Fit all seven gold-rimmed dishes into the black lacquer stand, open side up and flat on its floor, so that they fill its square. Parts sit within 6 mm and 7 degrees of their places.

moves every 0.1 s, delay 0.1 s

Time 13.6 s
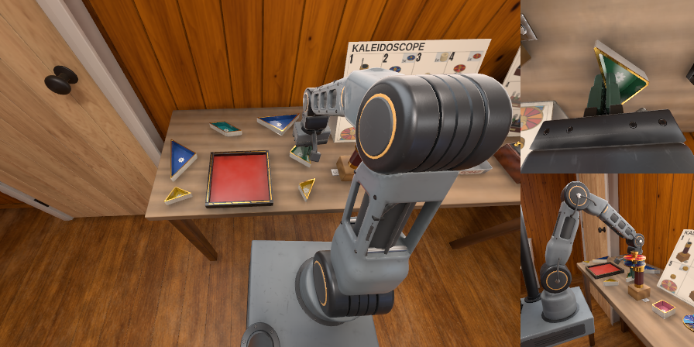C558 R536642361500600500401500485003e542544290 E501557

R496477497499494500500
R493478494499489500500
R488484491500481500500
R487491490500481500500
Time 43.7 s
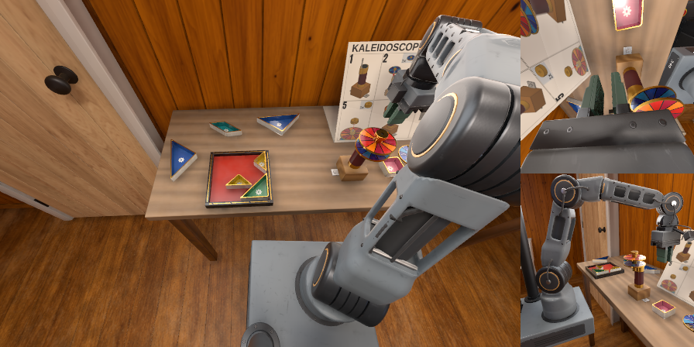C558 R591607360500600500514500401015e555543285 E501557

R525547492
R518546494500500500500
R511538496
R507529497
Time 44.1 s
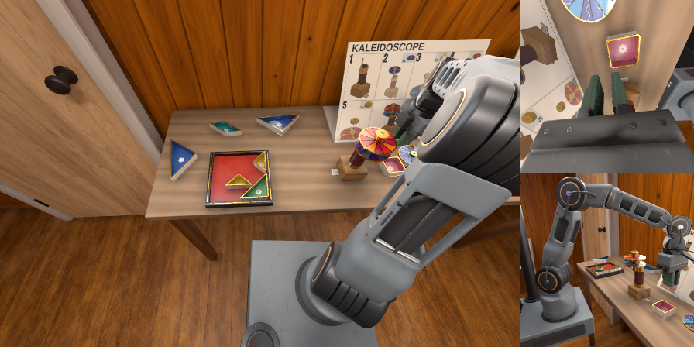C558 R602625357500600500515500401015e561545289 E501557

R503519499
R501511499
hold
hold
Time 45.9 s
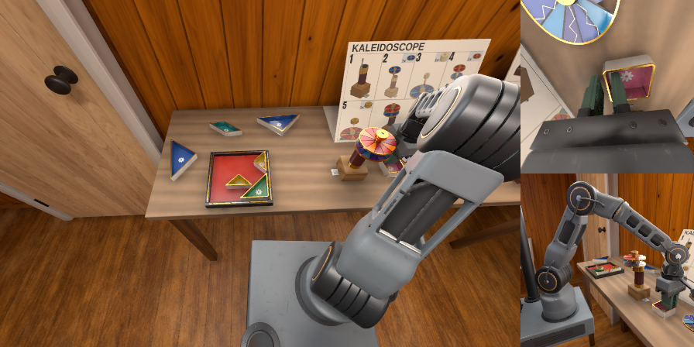C558 R604643356500600500514500401015e565549295 E501557

hold
hold
hold
hold
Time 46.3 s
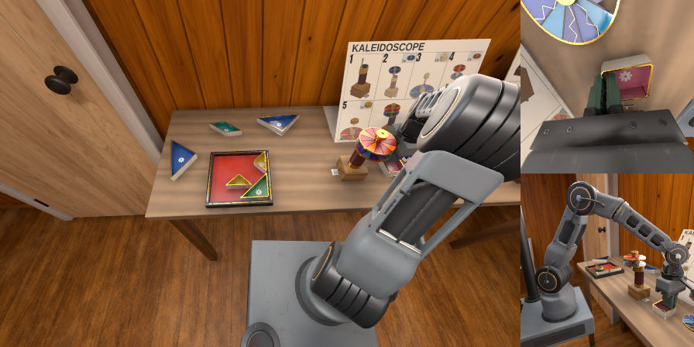C558 R604643356500600500514500401004e565549295 E501557

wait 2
R500496500
R500491500
R499483501
R498476502
R494470506
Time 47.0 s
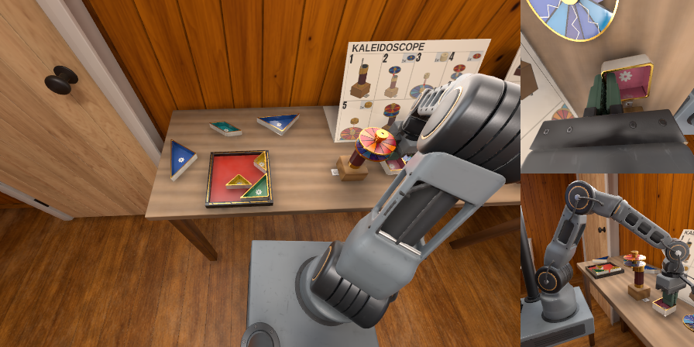C558 R603640356500600500514500401004e564548293 E501557

R489467511500498500500
R481466519500497500500
R473466526500496500500
R467467530500495500500
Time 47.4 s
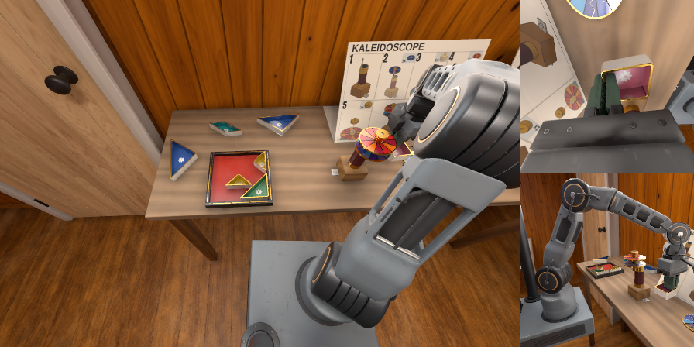C558 R598626361500600500516500401004e560546291 E501557

R464467531500494500500
R461467531500494500500
R460467530500494501500
R458468527500493501500
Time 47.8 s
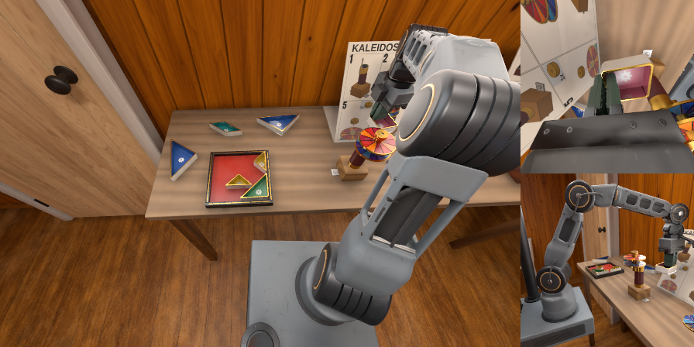C558 R583611374501600500524500403004e555546294 E501557

R456471524500492500500
R452476520500492500500
R450484517500492500500
R448495511500491501500
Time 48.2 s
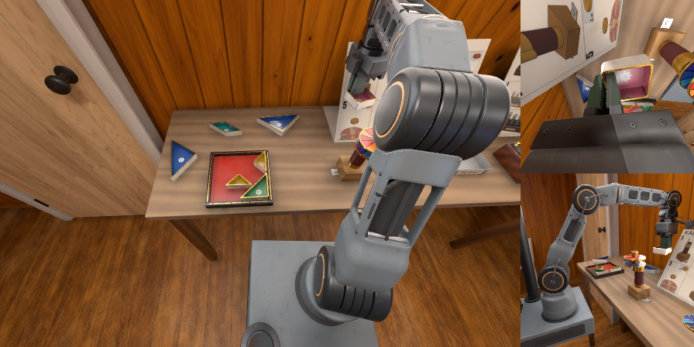C558 R563599384500600500535500406004e550548300 E501557

R446506506500491501500
R446514498500491500500
R446519492500490500500
R448521484501491501500
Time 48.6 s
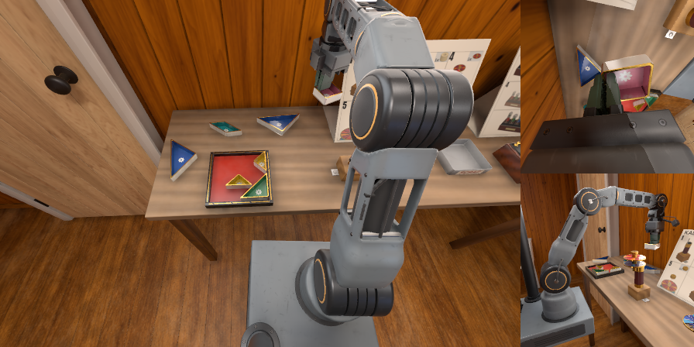C558 R540600386500600499547499412004e543549301 E501557

R451522478500491501500
R453521472500491500500
R455522468500492500500
R458522464500492500500
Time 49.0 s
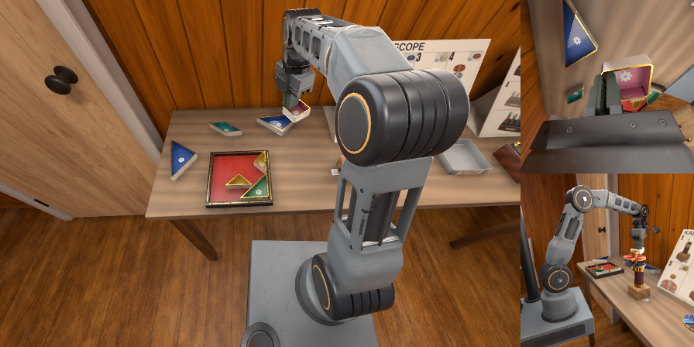C558 R518610376500600500559500419004e537546294 E501557

R461522462500492501500
R464522459499493501500
R466522458499494500500
R470522460500494500500
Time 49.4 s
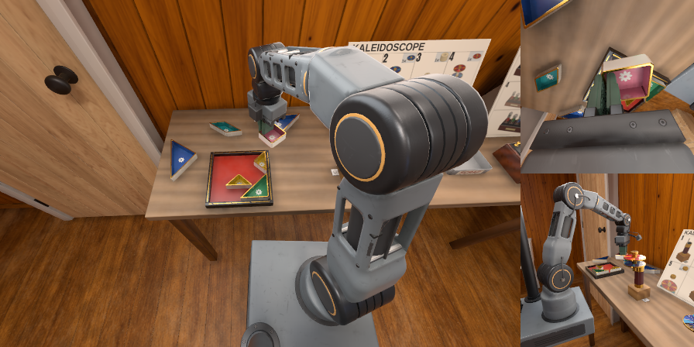C558 R501620359500600500568500426004e534543285 E501557

R475521464500495500500
R483519474499496501500
R489516484
R494512492500499500500
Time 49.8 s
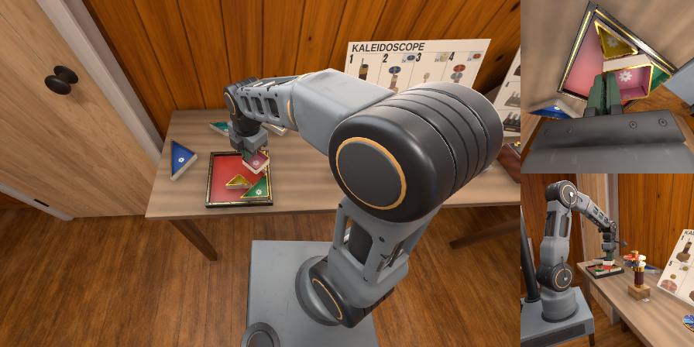C558 R491629344500600500573500432004e533542280 E501557

R498507496
R500503499
hold
R500500500
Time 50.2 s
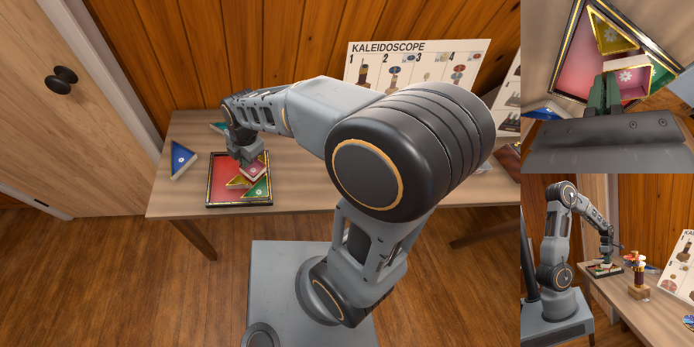C558 R489633341500600500574500432004e532542280 E501557

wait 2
R500502501
R499504501
R499505501
R500505500
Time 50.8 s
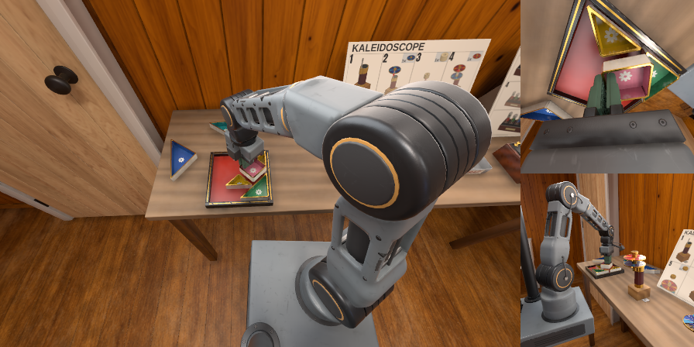C558 R489634341500600500574500432004e532542281 E501557

R500506500
R500506500
R500505500
R500505500
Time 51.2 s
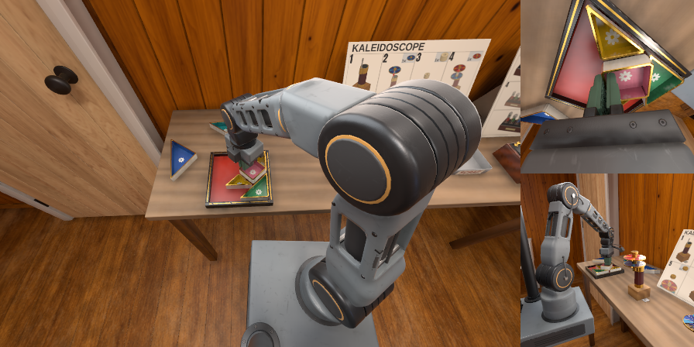C558 R489636341500600500574500432004e531542282 E501557

R500505500
R500506500
R500506500
R500505500
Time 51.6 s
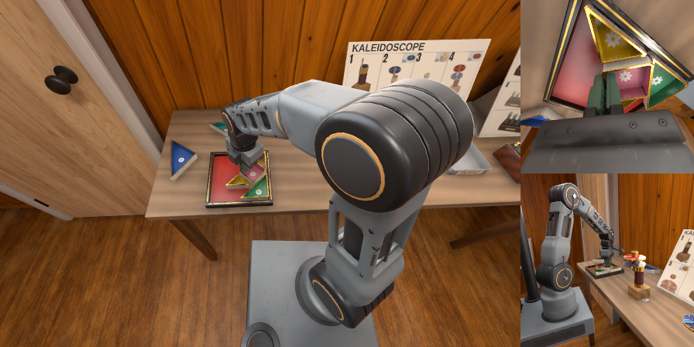C558 R489639342500600500574500432004e530543283 E501557

R500505500
R501505500
hold
hold
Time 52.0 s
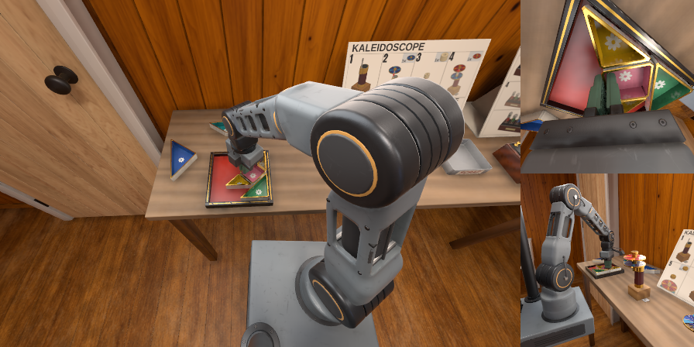C558 R489641342500600500574500432004e529543284 E501557

R500500499
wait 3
R500501500500500500510
R500501500500500500508
hold
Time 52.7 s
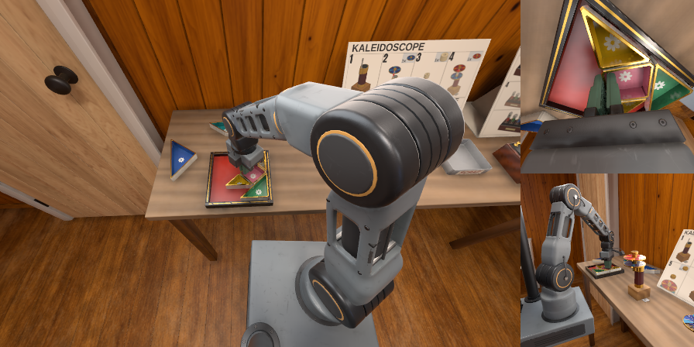C558 R489641341500600500574500432004e529543284 E501557

hold
hold
hold
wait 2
R500496501
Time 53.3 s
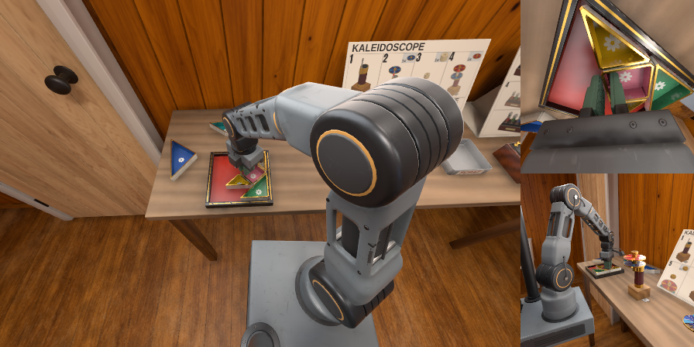C558 R489641341500600500574500432012e529543284 E501557

R500492501500500500503
R501486502
R502482504500501500500
R505480511500504500500
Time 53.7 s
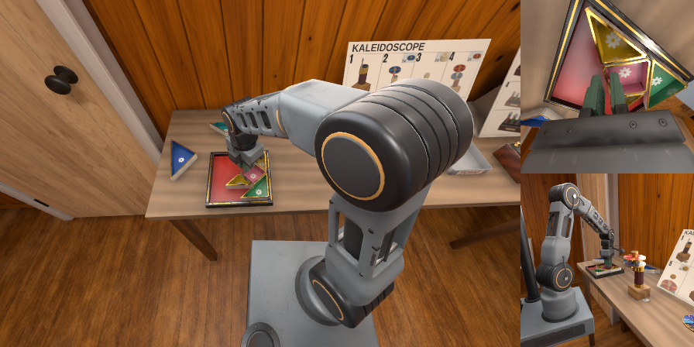C558 R489637342500600500573500432012e530543283 E501557

R509482520500507500500
R515487532500510500500
R519492542500513500500
R522496549500515500500
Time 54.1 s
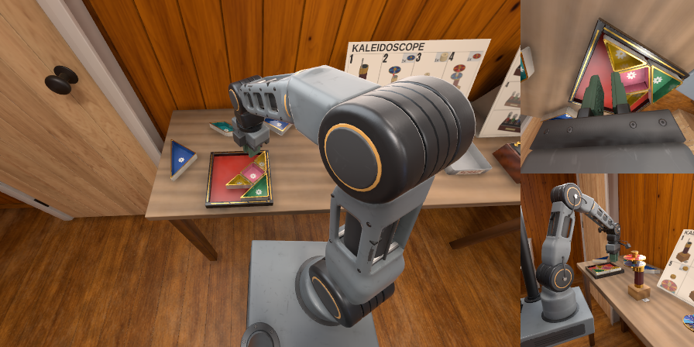C558 R494630353500600500565500424015e531543285 E501557

R524498552500517500500
R524499553500517500500
R524500554501517500500
R524500553501517500500
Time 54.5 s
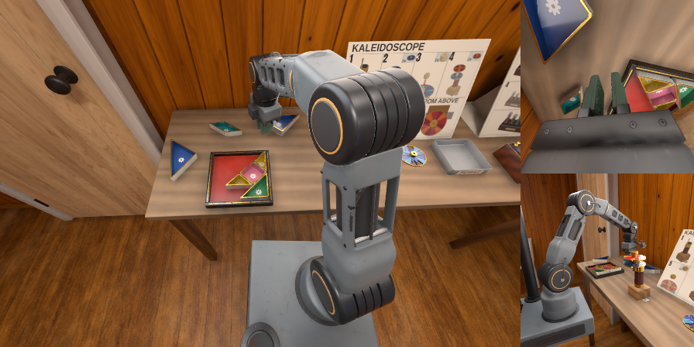C558 R503629375500600499544500410015e531549299 E501557

R523501551500516500500
R520503545500514499500
R517506538501512499500
R512508526501509500500
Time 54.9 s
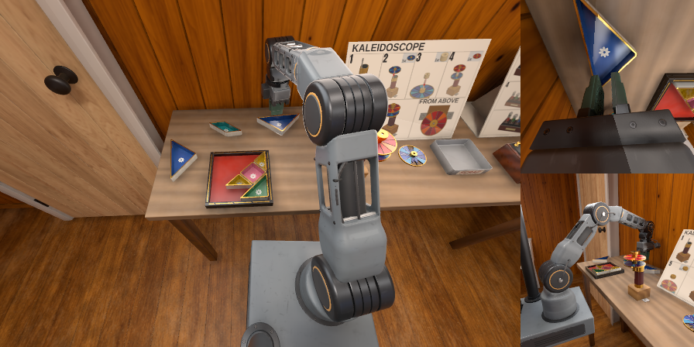C558 R512630396500600499523499403015e532560314 E501557

R507510516501505500500
R502509508
R501507503500501500500
hold
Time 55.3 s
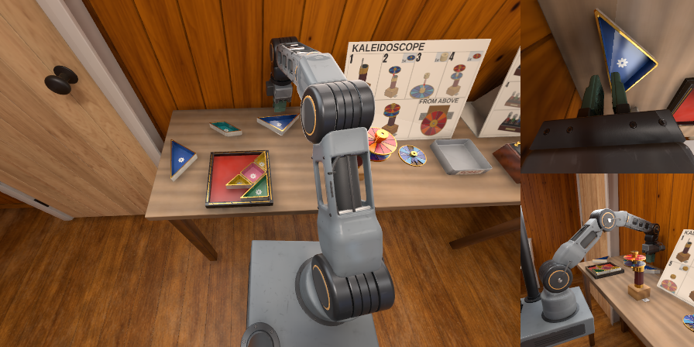C558 R514634403500600500517500401015e532566321 E501557

hold
hold
R499507499
R499513499500501500500
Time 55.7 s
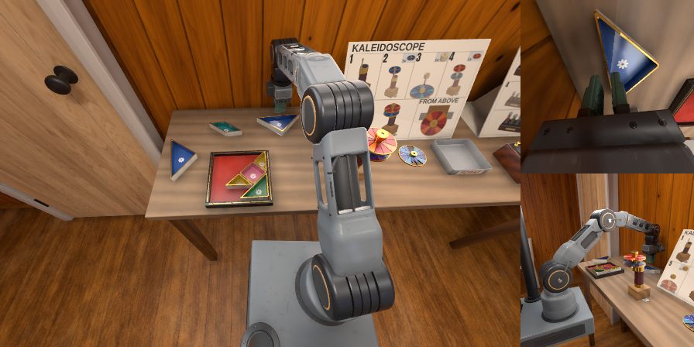C558 R515635403500600500516500401015e532567321 E501557

R499517499
R500517500
R500514500
R500510500
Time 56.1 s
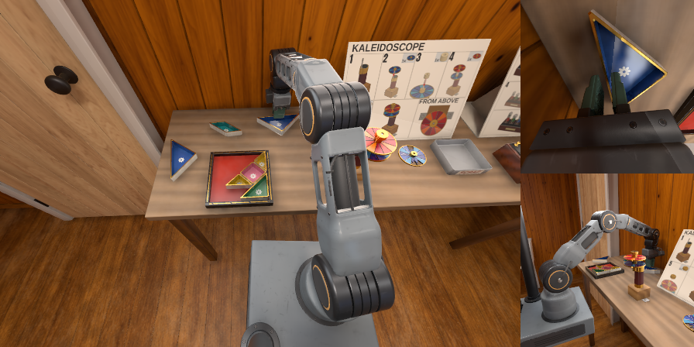C558 R514642402500600500515500401015e532568322 E501557

hold
hold
R500500500500500500485
hold
hold
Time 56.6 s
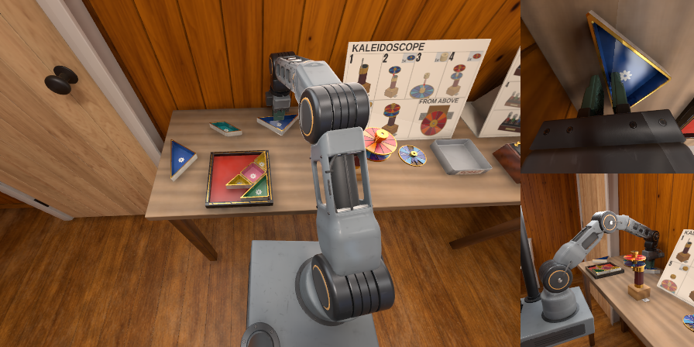C558 R514644402500600500515500401015e532569323 E501557

hold
hold
hold
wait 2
R500496500
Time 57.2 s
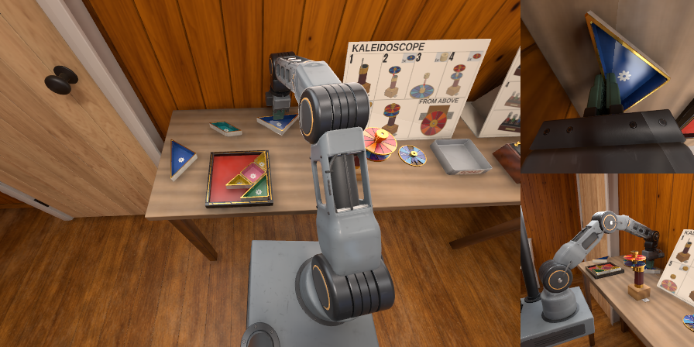C558 R514644402500600500515500401003e532569323 E501557

R500491500
R499483499
R498478497
R494475491
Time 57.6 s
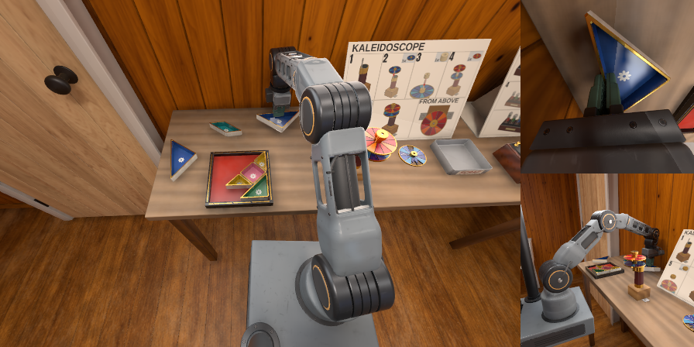C558 R514639402500600500515500401003e532568322 E501557

R488476484500501500500
R480482474500502500500
R473489465500502500500
R467494458500502500500
